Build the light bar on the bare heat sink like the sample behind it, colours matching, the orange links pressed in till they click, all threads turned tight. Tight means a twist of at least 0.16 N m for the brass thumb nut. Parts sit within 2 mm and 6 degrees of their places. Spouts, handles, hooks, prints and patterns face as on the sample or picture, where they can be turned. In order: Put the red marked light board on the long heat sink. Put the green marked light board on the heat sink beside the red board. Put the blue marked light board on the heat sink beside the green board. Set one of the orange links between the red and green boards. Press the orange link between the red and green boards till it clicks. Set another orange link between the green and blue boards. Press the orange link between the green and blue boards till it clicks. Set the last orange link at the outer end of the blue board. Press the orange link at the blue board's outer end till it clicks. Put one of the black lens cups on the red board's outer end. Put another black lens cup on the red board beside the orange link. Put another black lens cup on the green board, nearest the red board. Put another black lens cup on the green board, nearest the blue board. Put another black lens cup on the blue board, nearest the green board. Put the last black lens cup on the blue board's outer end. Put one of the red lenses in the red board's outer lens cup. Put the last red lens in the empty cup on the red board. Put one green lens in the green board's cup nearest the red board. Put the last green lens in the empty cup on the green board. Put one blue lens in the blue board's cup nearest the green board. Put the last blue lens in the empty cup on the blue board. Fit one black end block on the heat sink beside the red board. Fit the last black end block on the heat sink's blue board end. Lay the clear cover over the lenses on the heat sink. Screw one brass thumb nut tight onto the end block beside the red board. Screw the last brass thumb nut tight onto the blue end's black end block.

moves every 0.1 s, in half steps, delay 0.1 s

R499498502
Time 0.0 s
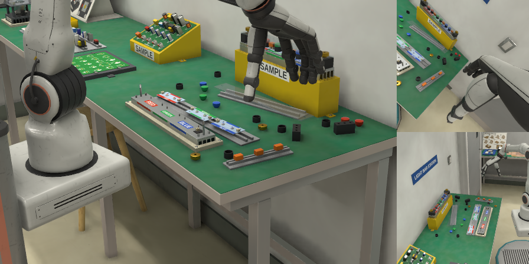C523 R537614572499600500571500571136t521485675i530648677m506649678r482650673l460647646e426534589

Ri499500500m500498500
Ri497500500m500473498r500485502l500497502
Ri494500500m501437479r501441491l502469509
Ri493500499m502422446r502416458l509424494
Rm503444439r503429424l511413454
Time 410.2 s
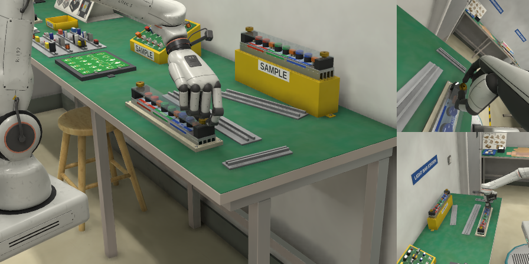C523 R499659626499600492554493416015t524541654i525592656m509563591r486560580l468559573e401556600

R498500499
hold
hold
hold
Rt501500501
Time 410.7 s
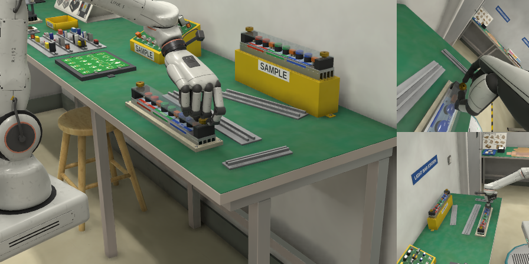C523 R499659626501600492560493420016t524540654i525592656m509563591r485560580l468559573e398555598

R501500498
hold
Rt501500500
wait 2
Rt500503500i500497500m499499515r501497514l501497512
Rt500505500i500495500
hold
Rt500503500i501495500l501500503
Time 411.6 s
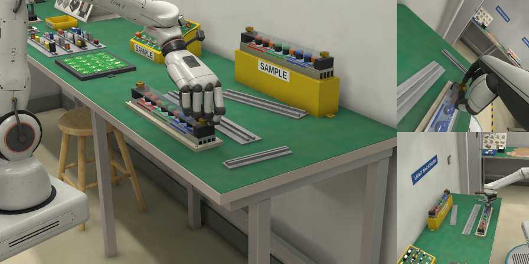C523 R499659626501600492560493420011t524542654i525589657m509561602r486557591l469556582e399555598

Rt500499500i501495500
Ri500498499r499500499l501500500
Rt500503498i500495497m500500497r499501497l501500497
Rt501508497i501492495m500500495r500500496l501500496
R500500500500502500500t501509497i502491496r500500496
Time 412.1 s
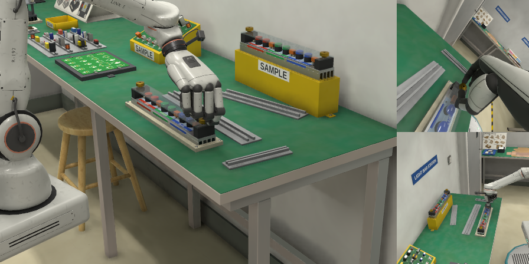C523 R499659626501600492560493420009t524544654i525586657m509562605r486557593l470556584e399555598

R500500500502516501500t501510497i502490496m500500495r500500496l501501496
R500500500503530500500m500500496r500500496
R500500500503538500500m500500496r500501496l501501497
R498500499502544501500m500500496r500501496l500501497
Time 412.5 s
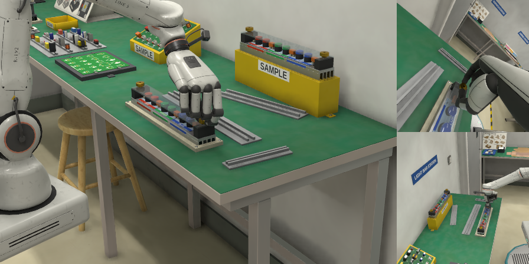C523 R499659626500600493550494414006t524546654i526585656m509562598r486557588l470557579e402556600

R500500500500546503500m500500496r500501496l500501497
R500500500499544502500m500500496r500501496l500501497
R500500500499544502500m500501496r499501496l500501497
R500500500499544502500
